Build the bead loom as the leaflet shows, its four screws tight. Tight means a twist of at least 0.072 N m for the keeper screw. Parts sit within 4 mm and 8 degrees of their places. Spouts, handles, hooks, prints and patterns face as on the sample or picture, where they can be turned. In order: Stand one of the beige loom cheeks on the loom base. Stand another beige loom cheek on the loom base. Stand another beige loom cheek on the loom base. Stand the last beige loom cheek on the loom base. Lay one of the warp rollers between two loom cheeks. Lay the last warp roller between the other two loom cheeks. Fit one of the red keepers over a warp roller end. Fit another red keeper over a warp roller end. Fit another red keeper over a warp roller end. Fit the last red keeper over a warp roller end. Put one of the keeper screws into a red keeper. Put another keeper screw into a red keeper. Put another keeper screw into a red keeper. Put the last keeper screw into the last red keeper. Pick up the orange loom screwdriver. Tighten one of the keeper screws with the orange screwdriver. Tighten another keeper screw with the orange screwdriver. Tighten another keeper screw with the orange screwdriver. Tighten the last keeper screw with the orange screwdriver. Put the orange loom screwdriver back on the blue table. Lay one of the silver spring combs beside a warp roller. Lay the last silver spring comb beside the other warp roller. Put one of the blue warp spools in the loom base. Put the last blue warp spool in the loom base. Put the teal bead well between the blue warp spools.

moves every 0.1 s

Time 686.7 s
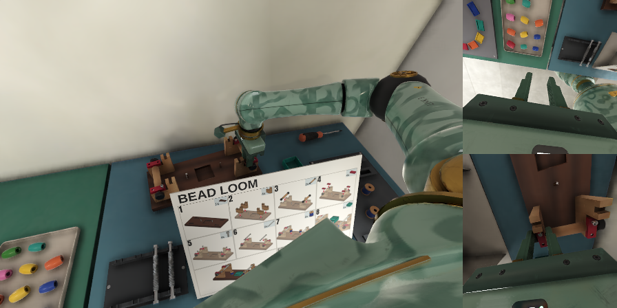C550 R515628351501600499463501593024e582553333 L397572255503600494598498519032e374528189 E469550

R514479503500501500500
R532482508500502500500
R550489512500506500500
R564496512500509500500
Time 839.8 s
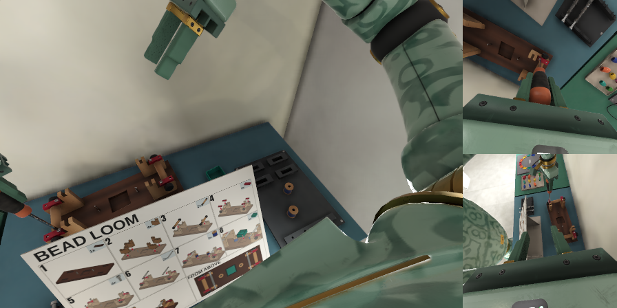C550 R474534322440571463447500585044e572528338 L391592294501600500441501419029e377535223 E469550

L500499500500441501500
L500499499499441500500
L501499499499441500500
L500499499500440500500
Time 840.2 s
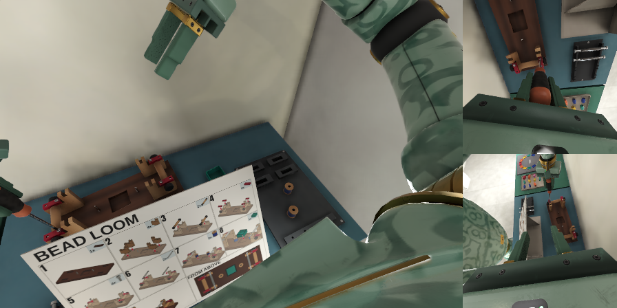C550 R474534322440571463447500585044e572528338 L391591294500600500522500402029e377531223 E469550

L500499500500440500500e501485500
L500500499500441500500
L501499499499441500500
L501500499499441500500
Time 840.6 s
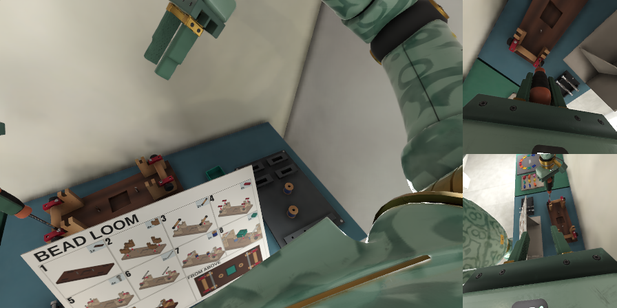C550 R474534322440571463447500585044e572528338 L391592294500600501583500444029e377525224 E469550

L500499500500440500500
L500499500500440500500
L500499499500441500500
L500499499500441500500e504484503
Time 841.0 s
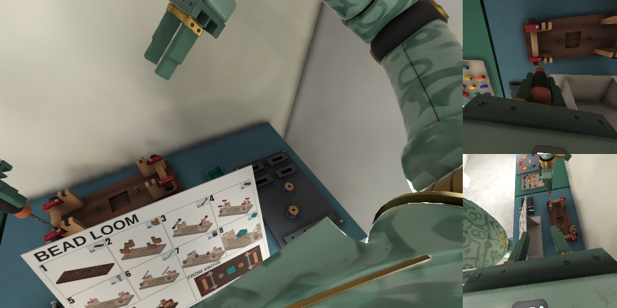C550 R474534322440571463447500585044e572528338 L390592294500600501593499536029e378521224 E469550

L501499499500440500500
L501500500499444500500
L501503500499464500500
L500506500500490500500
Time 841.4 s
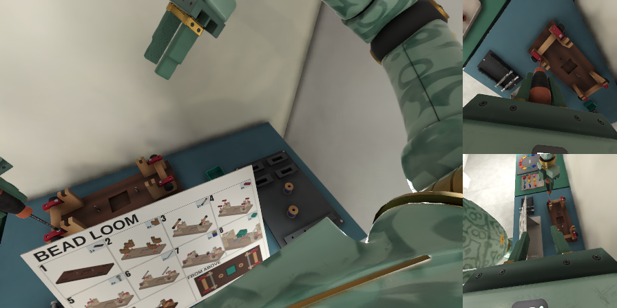C550 R474534322440571463447500585044e572528338 L391592295501600500546500589029e380515226 E469550

L500505499501522500500
L500503499501546500500
L500503500500558500500
L499503500500560500500
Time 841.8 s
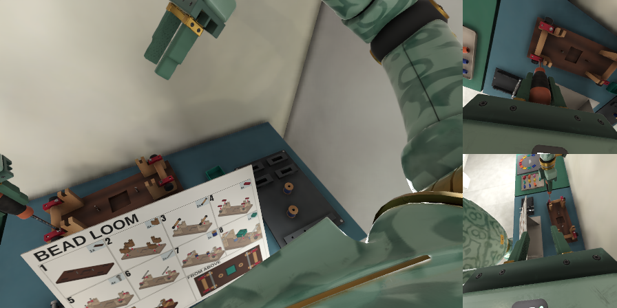C550 R474534322440571463447500585044e572528338 L391593295500600500583500555029e379520225 E469550

L499503500501561500500
L500503499501561500500
L500503499501561500500e498512499
L500503500500560500500
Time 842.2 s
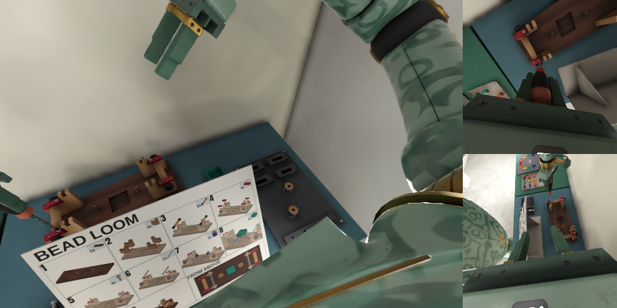C550 R474534322440571463447500585044e572528338 L391593295500600501599500484029e377525224 E469550

L500503500500560500500
L500503500501561500500
L499503500501561499500
L500503500500561499500
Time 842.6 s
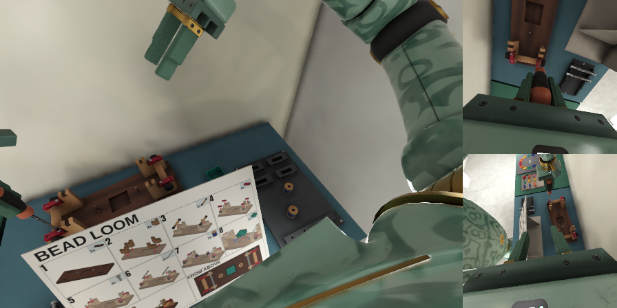C550 R474534322440571463447500585044e572528338 L390593295500600500543500410029e377530224 E469550

L500503500501561500500
L500503499501561500500
L500503499501561499500e499511497
L500503499501561499500
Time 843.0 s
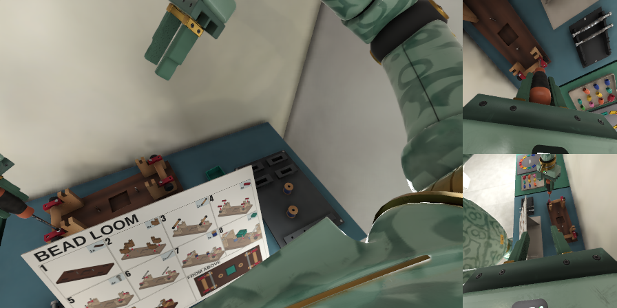C550 R474534322440571463447500585044e572528338 L390593295500600500460500408029e377535223 E469550

L500503499501561500500
L500503499500561500500
L500503500500560500500
L500503500500560500500
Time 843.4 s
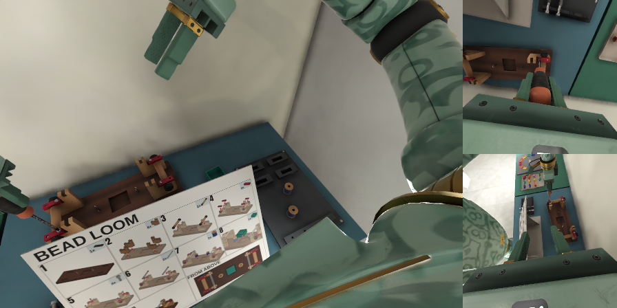C550 R474534322440571463447500585044e572528338 L391593295500600500404500470029e377539223 E469550

L500503499501561499500
L500503499501557499500
L500503499500537500500
L500503500500515500500
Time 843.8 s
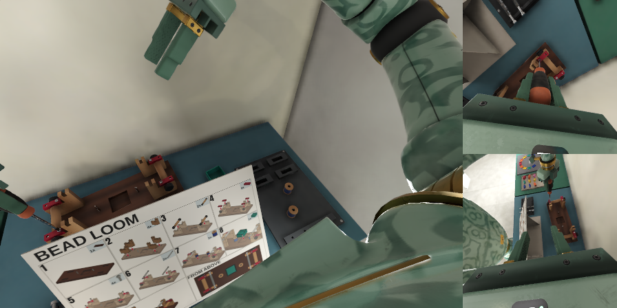C550 R474534322440571463447500585044e572528338 L391593294500600500408500539029e377543223 E469550

hold
hold
L499499499
L499496499500497500500
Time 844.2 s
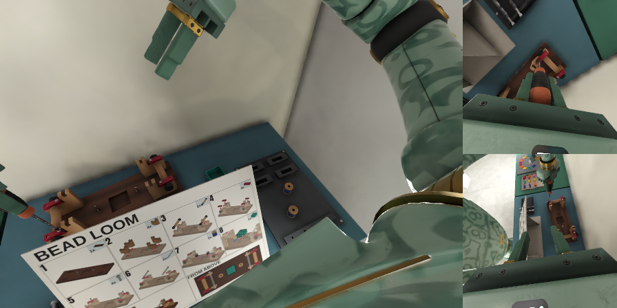C550 R474534322440571463447500585044e572528338 L391593294500600500410500544029e377543223 E469550

L499495499500477500500
L500496499500455500500
L501498499500443500500e499486501
L500498500500441500500
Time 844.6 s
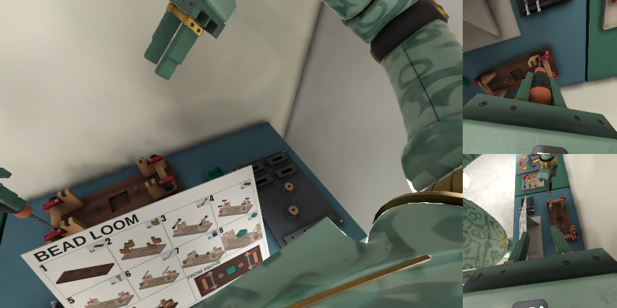C550 R474534322440571463447500585044e572528338 L391592294501600500400501503029e377540223 E469550

L500499500500441500500
L500499500500441500500
L500499500499440500500
L500499500499440500500
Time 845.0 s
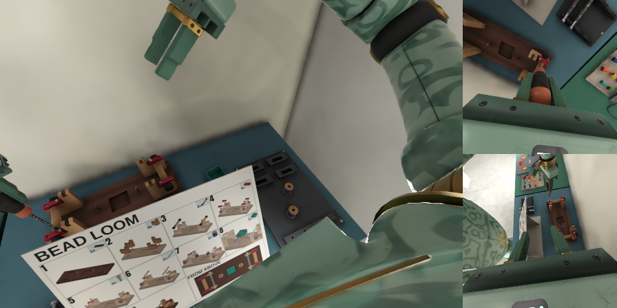C550 R474534322440571463447500585044e572528338 L391592294501600501441501419029e377535223 E469550

L500499499499441501500e500487500
L500499499500441501500
L501499500500440500500
L500499500500440500500
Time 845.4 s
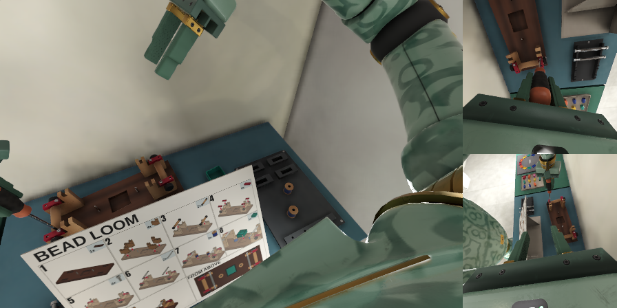C550 R474534322440571463447500585044e572528338 L391592294500600500522500403029e377530223 E469550

L500500499500441500500e502484503
L500499499500441500500
L501499499500441500500
L501499499499440500500
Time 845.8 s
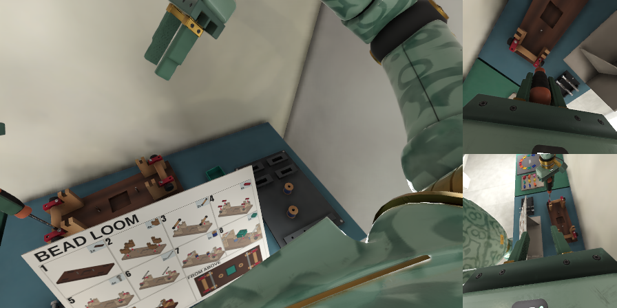C550 R474534322440571463447500585044e572528338 L390592294500600501588500453029e377524224 E469550

L500499500499440500500
L500499500500441500500
L500500499500441500500
L501499499500441500500
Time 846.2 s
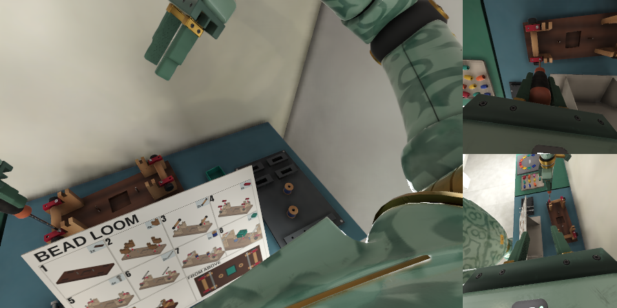C550 R474534322440571463447500585044e572528338 L390592294500600500593499536029e378520225 E469550

L500499499500440500500
L501500499500444500500e505484503
L501503500500464500500
L500506500500490500500
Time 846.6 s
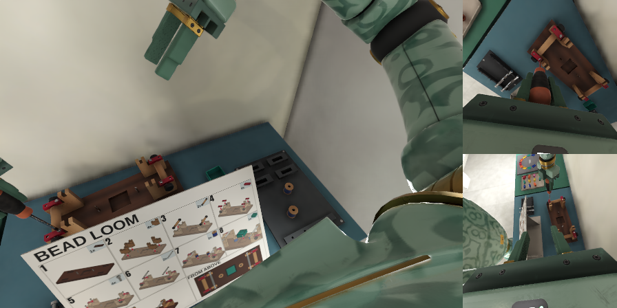C550 R474534322440571463447500585044e572528338 L391592294500600501548499588029e380514226 E469550

L500505499500522500500
L500503499500546500500
L500503499500558500500
L499503500500560500500
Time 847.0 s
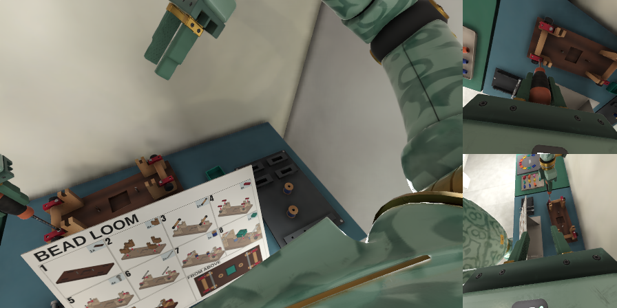C550 R474534322440571463447500585044e572528338 L391593295500600501583500555029e379519226 E469550

L499503499500561500500
L499503499500561500500
L499503499500561500500
L499503500500561500500e498512498
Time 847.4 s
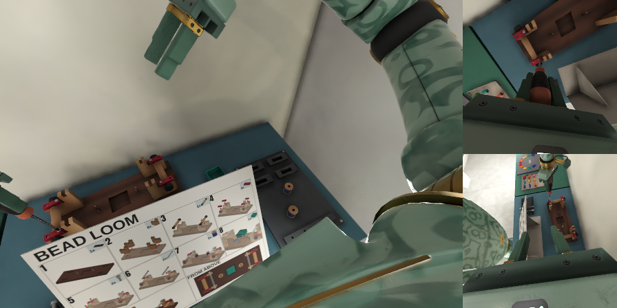C550 R474534322440571463447500585044e572528338 L391593295500600500596500473029e377525224 E469550

L500503499500561500500
L500503499501560500500
L500503499501560500500
L500503500500561500500
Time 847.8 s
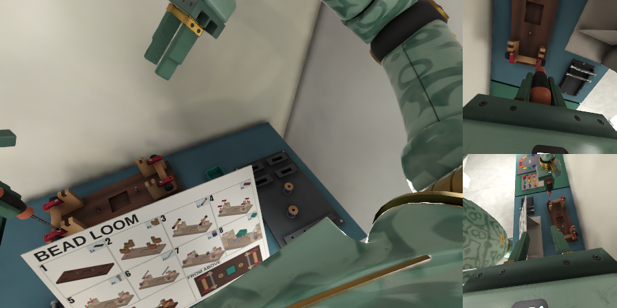C550 R474534322440571463447500585044e572528338 L391593294500600501553500415029e377529224 E469550

L500503500500561500500
L499503500500561500500
L499503499501561499500e499511498
L500503499501561499500
